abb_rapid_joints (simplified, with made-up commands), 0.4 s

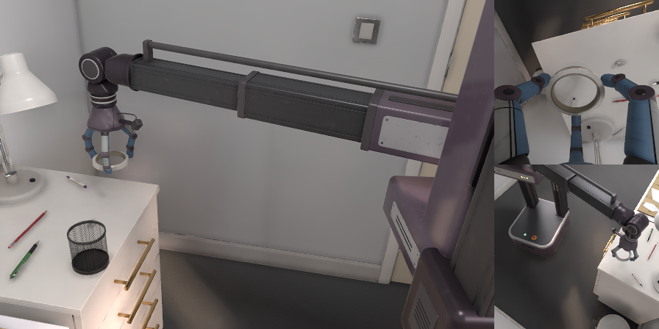R joints -68 234 239 0 -90 -60, 397 843 123, 0 -1 -100, -61 80 0, 85, tips 0 -52 147, 43 24 146, -43 24 146. Torso joints 592. Camera -675 534 735, 87 -3 -50, -1 -100 5
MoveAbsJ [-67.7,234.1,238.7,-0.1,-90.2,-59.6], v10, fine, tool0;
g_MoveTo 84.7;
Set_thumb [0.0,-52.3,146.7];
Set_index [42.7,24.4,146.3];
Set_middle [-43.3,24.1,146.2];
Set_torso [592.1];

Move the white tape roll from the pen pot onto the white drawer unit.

g_MoveTo 69.8;
Set_thumb [0.0,-45.0,145.9];
Set_index [33.0,19.0,145.1];
Set_middle [-32.9,17.9,145.2];
Set_torso [556.8];
